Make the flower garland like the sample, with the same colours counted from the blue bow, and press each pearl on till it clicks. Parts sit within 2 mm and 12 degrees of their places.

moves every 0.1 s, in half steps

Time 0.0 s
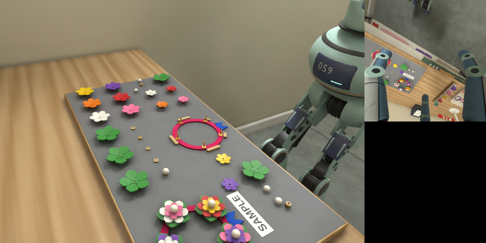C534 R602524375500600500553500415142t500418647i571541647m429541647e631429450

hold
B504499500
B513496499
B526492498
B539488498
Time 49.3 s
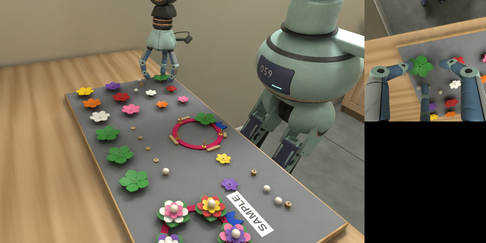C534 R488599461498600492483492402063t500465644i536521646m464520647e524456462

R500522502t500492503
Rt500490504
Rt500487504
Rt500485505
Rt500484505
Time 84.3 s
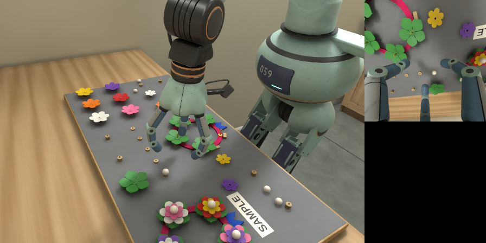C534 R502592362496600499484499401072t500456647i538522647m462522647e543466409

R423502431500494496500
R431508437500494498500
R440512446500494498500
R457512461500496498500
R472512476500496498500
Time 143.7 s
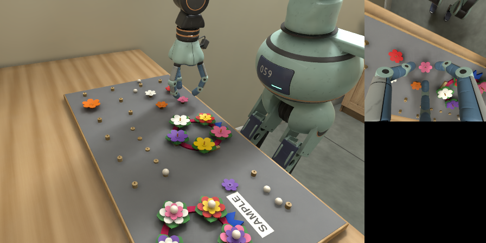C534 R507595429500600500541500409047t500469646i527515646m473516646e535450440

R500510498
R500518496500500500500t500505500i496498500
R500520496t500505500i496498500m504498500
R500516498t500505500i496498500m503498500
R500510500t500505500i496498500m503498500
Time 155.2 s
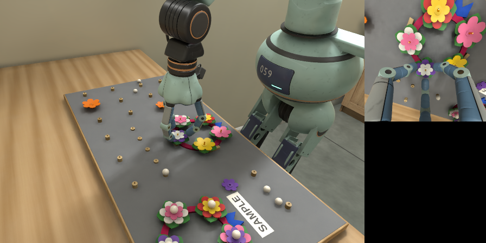C534 R503597383500600500549500413041t500471647i525514646m476514647e539462417

R497472512500506500500t500498500
R494466525500510498500
R487476543500514498500
R480492560502516500500
R477500572502518500500
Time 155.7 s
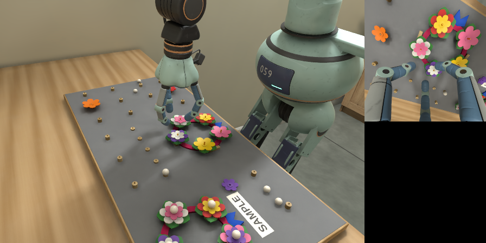C534 R501591390500600500542500409046t500469647i527516646m473516647e539456424

R476502578500518500500
R474502584500516500500
R474502582500516500500
R477508572500518500500
R480514560502516500500
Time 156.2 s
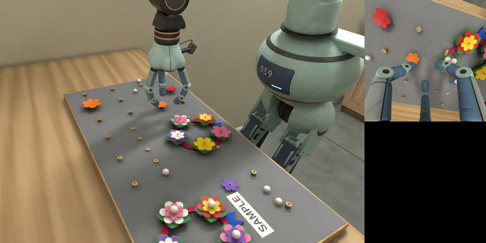C534 R494592413500600499525499403046t500469647i527516646m473516647e534454434

R487516543502514500500
R492512527500512500500
R497508512500508502500
hold
hold
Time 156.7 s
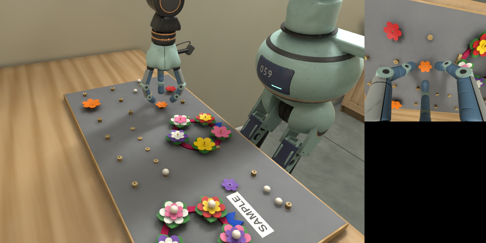C534 R492595420500600500516500401046t500469647i527516646m473516647e531456437

hold
R500510500t500505500i496498500m504497500
R500518500
R498520500500498500500t500505500m504498500
R498516500t500505500i496498500m504498500
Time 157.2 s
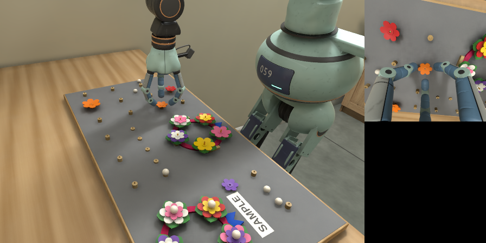C534 R492598420500600500517500401038t500474647i524514646m477513647e530458436

R500510500t500505500i496498500m504498500
R500506500t500505500i496498500m504498500
Rt500505500i496498500m504498500
Rt500505500i496498500m504498500
Rt500505500i496498500m504497500
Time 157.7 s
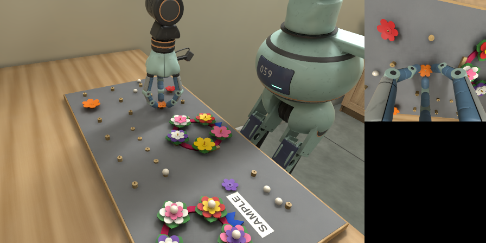C534 R492600420500600500517500401025t500481647i518511646m482511647e529459436

Rt500505500i496497500m504497500
Rt500505500i496497500m504497500
Rt500505500i496497500m505497500
Rt500505500i496497500m505498500
Rt500501500i496497500m505497500
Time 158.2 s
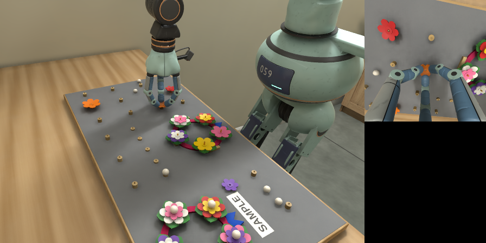C534 R492599420499600500517500401014t500487647i514508647m487508648e529459436

Rt500500499i495497499m501499499
Rt500504498i496498498m504497497
R502504500t500507497i494497496m506496496
R502498500i495497497
R502488498
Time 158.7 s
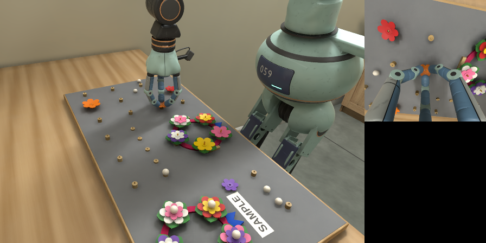C534 R492599420500600500517500401014t500487647i514508647m487508647e529458436

R505474490500496500500
R514466477500490500500
R525468458500488500500
R534474441500486498500
R543484429500484498500
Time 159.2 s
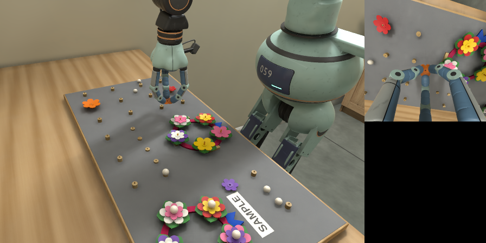C534 R497591412500600500525500403014t500487647i514508647m487508647e536453433

R547494422500484500500
R548500420500484500500
R548500418500484500500
R548500418500486500500
R546500420498486498500
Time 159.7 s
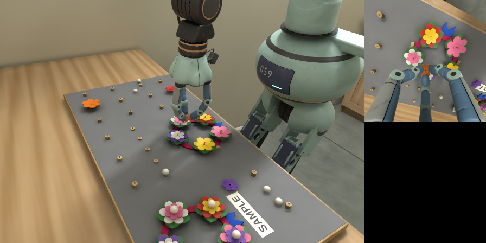C534 R510591390500600501539501408014t500487647i514508647m487508647e543453422

R543502429498484498500
R536504441500484500500
R525504458500486500500
R516502475498490500500
R507502487498494500500
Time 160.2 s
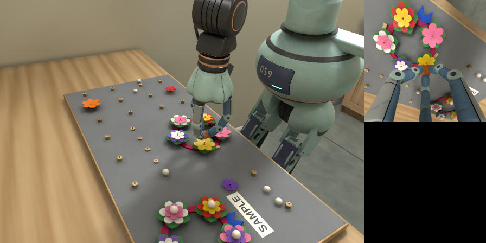C534 R518591376500600500551500414014t500487647i514508647m487508647e548456414

hold
hold
hold
R502506506
R503514510
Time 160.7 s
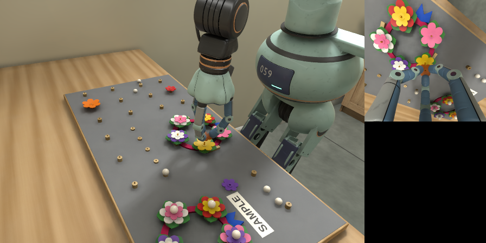C534 R519592376500600500552500415014t500487647i514508647m487508647e548456414

R503518508
R502516504
R500514500
R500514500
R500512500
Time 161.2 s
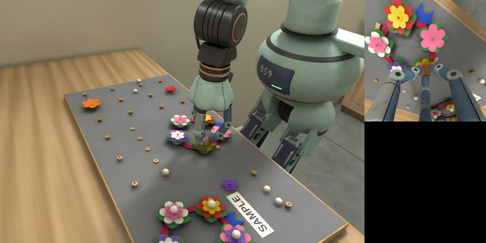C534 R519597377500600500552500415014t500487647i514508647m487508647e547458413

R500510500
hold
hold
hold
R500500500t500504498i496498497m505497497
R500502500t500495499i503501499m497501499
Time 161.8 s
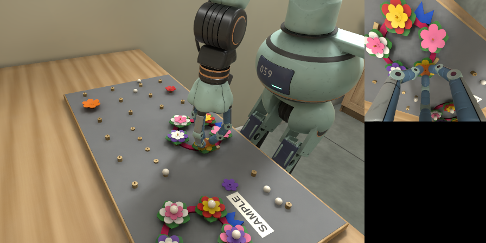C534 R519598377500600500552500415014t500487647i514508647m487508647e546459412

Rt500485499i510506499m489506499
R500498500t500482500i513507500m487507500
R500490500m488506500
R502484498500502500500m494503500
R505474490500508500500
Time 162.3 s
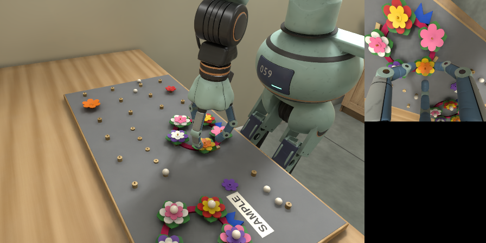C534 R519595377500600500551500414045t500469647i526515647m474515646e547458413

R510468477500518498500
R517476457500524498500
R526492438500528500500
R531502426500530500500
R532504419500532500500
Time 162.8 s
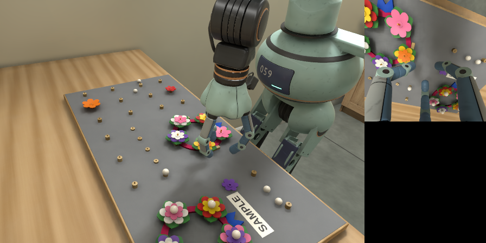C534 R526592361500600500528500404046t500469647i527515647m473515646e552458408

R531508428500530500500
R526512440500528500500
R517512457498526500500
R510512473498522500500
R505508488
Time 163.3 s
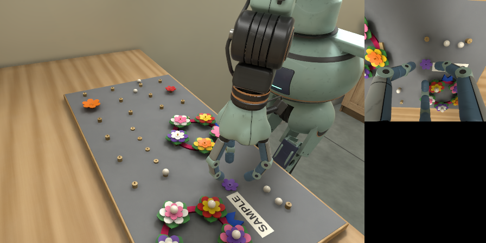C534 R531595349500600500505500400046t500469647i527515647m473515646e555465400

R502504498500504498500
R500500500
hold
R500502500t500505500i495498500m504498500
R500514500
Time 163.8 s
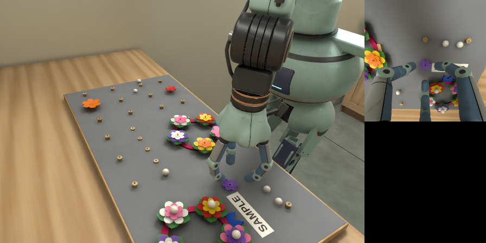C534 R531595349500600500504500400042t500471647i525515647m475514646e555466400

R498528500t500505500i496498500m504498500
R498530500t500505500i496497500m504498500
R500526500t500505500i496497500m504498500
R500516500t500505500i496497500m504498500
R500510500t500505500i495497500m504498500
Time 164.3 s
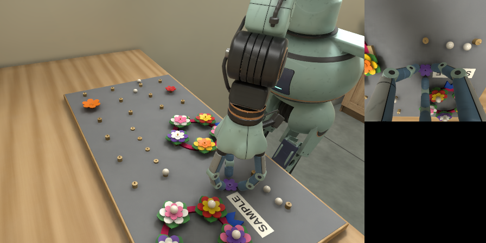C534 R531602349500600500504500400028t500479647i519511647m480511646e554470398

Rt500505500i495498500m504498500
Rt500505500i495498500m504498500
R500500500t500505500i495497500m504498500
Rt500505500i495497500m504497500
Rt500505500i495497500m504497500
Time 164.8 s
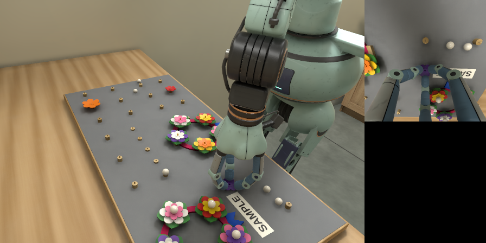C534 R531602349500600500504500400015t500486647i513508647m485508647e554470398

Rt500503500i495497500m504497500
Rt500500499i494496499m505497499
Rt500503499i497497498m503499499
Rt500506498i494496496m506497497
R500498500
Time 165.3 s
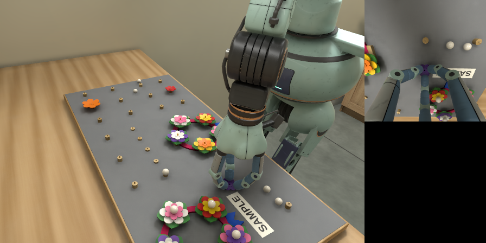C534 R531601349500600500504500400014t500486648i512507648m486507648e554470398

R500488502500498500500
R501476512500492500500
R500464526500486500500
R497456546500480500500
R499458564500478500500
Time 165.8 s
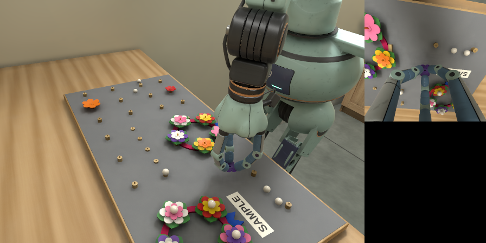C534 R530593356500600500516500401014t500487648i512508648m486508648e555462403

R498474578500476500500
R498492586502476500500
R497500590502476500500
R496502586500474500500
R498502578500474500500
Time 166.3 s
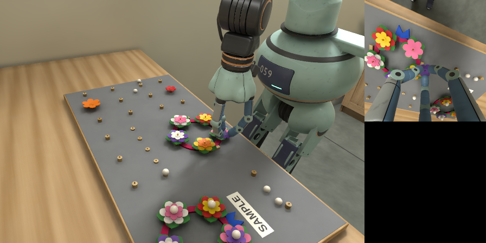C534 R530591380500600499539499408014t500487648i512508648m486508648e553452414

R499502564502476502500
R499502544502480502500
R500502528502482500500
R501502514
hold
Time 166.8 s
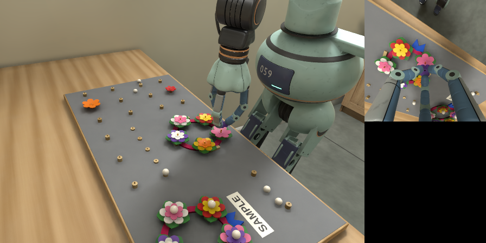C534 R530591389500600500552500415014t500487648i512508648m486508648e552449419

R500500500500500500500
hold
hold
R502508504500498500500
R507516508
R504516506
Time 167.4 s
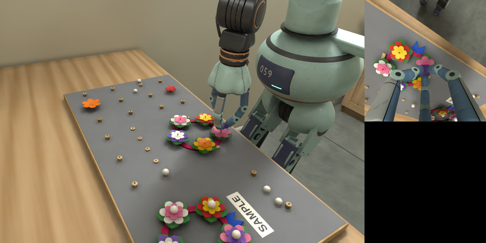C534 R531593390500600500553500415014t500487648i512508648m486508648e551450418

R502514502
R500516500
R500516500
R500512500
R500508500
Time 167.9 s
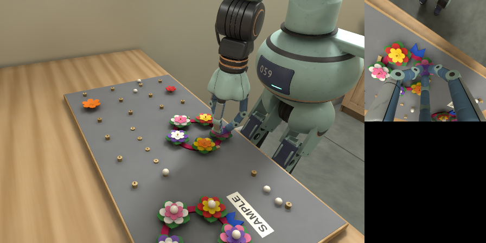C534 R531597390500600500553500415014t500487648i512508648m486508648e549453416

hold
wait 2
Rt500502498i496497497m503499497
R500502500t500489499i508504499m493505499
Rt500476500i520511500m481511500
R500500500t500472500i524514500m478513500
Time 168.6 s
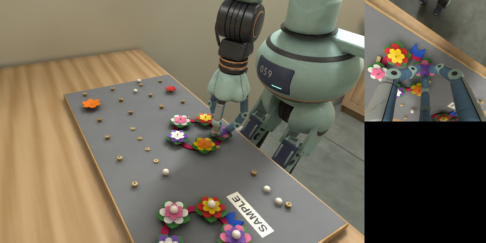C534 R531598390500600500553500415029t500477647i518511647m480511647e549453416

R500492500m483510500
R502482498
R507472485
R512464473
R514464469
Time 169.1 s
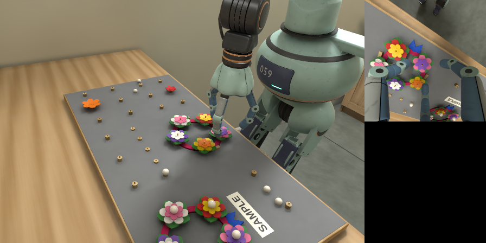C534 R532592387500600500553500415069t500457647i537521647m463521647e553450417

R512470471
R507484483
R502494494
hold
hold
Rt500498500i502501500m498501500
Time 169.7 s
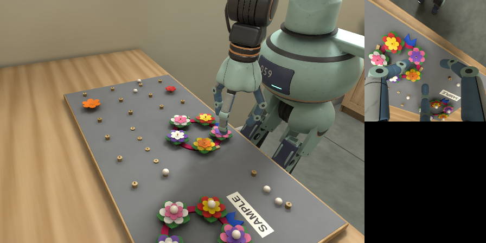C534 R534588383500600500553500415070t500457647i537522647m463521647e555448417

Rt500488502i510506502m490506502
Rt500475503i522512503m478513503
Rt500469501i529517500m471517500
Rt500475498i525514497m475514497
Rt500484497
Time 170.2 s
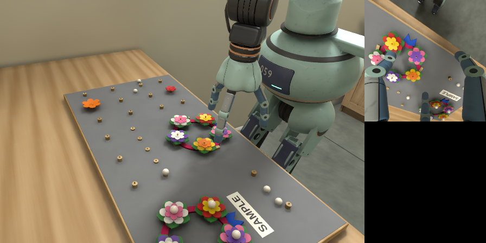C534 R534588383500600500553500415139t500424648i567539648m433539648e555448417

Rt500491498m494504498
Rt500495499
Rt500499500
Rt500501500
R502500498t500513500i489494500m511494500
R503500492500498500500
